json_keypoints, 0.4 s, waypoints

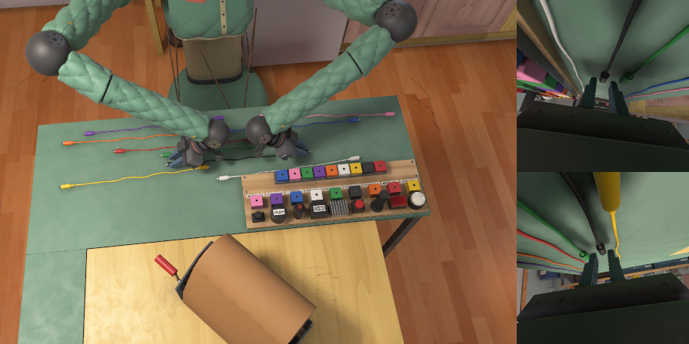R 711 -163 27, 0 -71 -71, 100 0 0, 19. L 710 265 28, 0 71 -70, -100 0 0, 23. Base. Camera 1468 -5 1451, -43 7 -90, 11 99 2
{"right": {"points": [710.2, -78.0, 112.1, 691.2, -162.8, 27.1, 730.1, -162.6, 27.1]}, "left": {"points": [710.2, 179.8, 112.2, 688.4, 264.9, 27.7, 731.3, 265.0, 27.6]}, "base": [0.0, 0.0, 0.000]}

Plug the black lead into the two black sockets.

{"right": {"points": [710.0, -76.4, 101.0, 690.7, -161.4, 16.2, 729.6, -161.3, 16.2]}, "left": {"points": [710.3, 180.9, 101.1, 688.7, 265.7, 16.3, 731.5, 265.8, 16.3]}}
